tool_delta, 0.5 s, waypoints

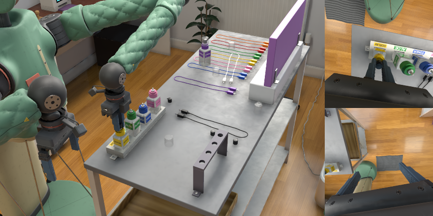R -289 711 783, 0 100 0, -32 0 -95, 110. L -194 882 1146, 0 100 0, 53 0 85, 17. Base. Camera 998, -3 58 82, 100 4 0

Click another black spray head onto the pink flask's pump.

R500500500500500500500 L500500503500500500516 B500500500
